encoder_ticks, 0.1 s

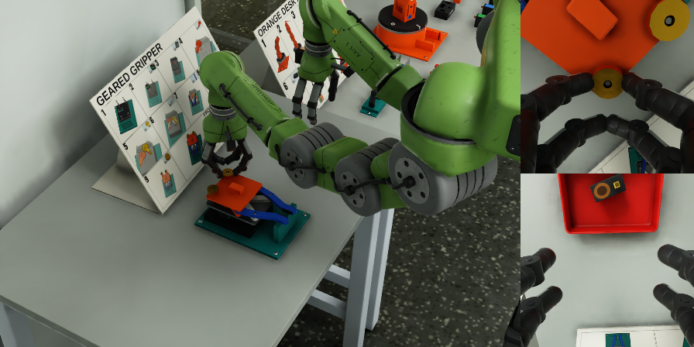R joints 13 -7 64 59 112 157 9, 502 -296 991, 0 0 -100, 0 100 0, 80, tips 18 -48 147, 18 48 147, -18 48 147, -18 -48 147. L joints -27 47 7 42 139 120 25, 607 -71 936, 0 0 -100, 78 63 0, 18, tips 19 17 146, 18 -17 146, -18 -5 142, -18 6 142. Torso joints 783. Base. Camera -108 1068 2130, 36 -65 -67, -88 -48 0
2197,1969,2776,2722,3321,3837,2148,80,18,-48,147,18,48,147,-18,48,147,-18,-48,147,1740,2586,2132,2530,3633,3410,2336,18,19,17,146,18,-17,146,-18,-5,142,-18,6,142,783,0,0,2048

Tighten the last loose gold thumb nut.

2197,1969,2776,2722,3321,3837,2148,80,18,-48,147,18,48,147,-18,48,147,-18,-48,147,1739,2590,2131,2527,3631,3411,2336,4,18,-3,138,18,8,134,-18,7,136,-18,-7,136,783,0,0,2048
